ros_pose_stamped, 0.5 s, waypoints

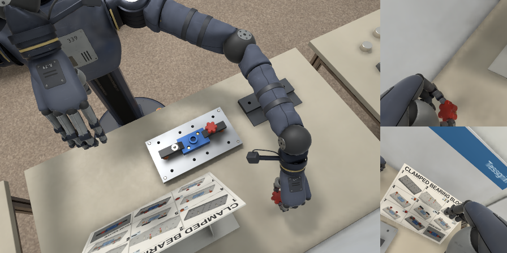R 438 54 403, 0 0 -100, 100 0 0, 96, tips 15 -12 123, 21 106 124, 4 106 125, -13 107 122, -28 104 102. L 705 418 70, 0 1 -100, -98 22 0, 16, tips 15 -24 124, 15 -67 126, 7 -44 67, -10 -40 59, -21 -40 54. Base. Camera 722 171 825, -40 11 -91, 36 93 -5
right_pose: {position: {x: 0.4382, y: 0.0541, z: 0.4030}, orientation: {x: -0.707, y: -0.707, z: 0.001, w: 0.000}}
right_gripper: {position: 0.0960}
right_thumb: {thumb_x: 0.0149, thumb_y: -0.0120, thumb_z: 0.1231}
right_index: {index_x: 0.0211, index_y: 0.1056, index_z: 0.1242}
right_middle: {middle_x: 0.0039, middle_y: 0.1062, middle_z: 0.1253}
right_ring: {ring_x: -0.0126, ring_y: 0.1067, ring_z: 0.1216}
right_little: {little_x: -0.0282, little_y: 0.1044, little_z: 0.1022}
left_pose: {position: {x: 0.7045, y: 0.4176, z: 0.0700}, orientation: {x: -0.624, y: 0.781, z: 0.003, w: 0.002}}
left_gripper: {position: 0.0161}
left_thumb: {thumb_x: 0.0154, thumb_y: -0.0241, thumb_z: 0.1243}
left_index: {index_x: 0.0150, index_y: -0.0669, index_z: 0.1255}
left_middle: {middle_x: 0.0068, middle_y: -0.0435, middle_z: 0.0672}
left_ring: {ring_x: -0.0095, ring_y: -0.0401, ring_z: 0.0595}
left_little: {little_x: -0.0212, little_y: -0.0396, little_z: 0.0538}
base: {forward: 0.0000, left: 0.0000, turn_left: 0.000}

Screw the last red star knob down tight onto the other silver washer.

right_pose: {position: {x: 0.4376, y: 0.0541, z: 0.4033}, orientation: {x: -0.707, y: -0.707, z: 0.000, w: 0.000}}
left_pose: {position: {x: 0.6358, y: 0.3578, z: 0.1373}, orientation: {x: -0.583, y: 0.812, z: 0.002, w: 0.001}}
left_gripper: {position: 0.0012}
left_thumb: {thumb_x: 0.0154, thumb_y: -0.0331, thumb_z: 0.1223}
left_index: {index_x: 0.0162, index_y: -0.0578, index_z: 0.1229}
left_middle: {middle_x: 0.0068, middle_y: -0.0445, middle_z: 0.0652}
left_ring: {ring_x: -0.0097, ring_y: -0.0420, ring_z: 0.0568}
left_little: {little_x: -0.0214, little_y: -0.0415, little_z: 0.0520}
base: {forward: -0.0001, left: 0.0000, turn_left: 0.000}
